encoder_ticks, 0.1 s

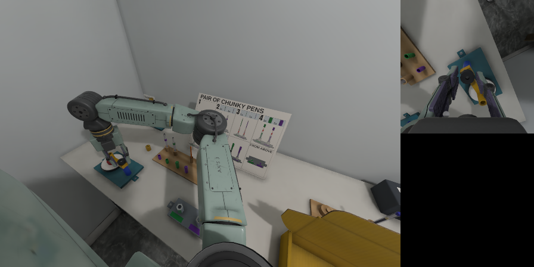R joints -24 99 -79 96 100 -100 -118, 381 496 909, 0 0 -100, -86 51 0, 38. Torso joints 604. Base. Camera 231 41 1344, 67 37 -64, 48 -88 0
1773,3171,1154,3135,3186,905,707,38,604,0,0,2048

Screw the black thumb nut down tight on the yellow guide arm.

1770,3154,1168,3136,3170,889,358,38,604,0,0,2048
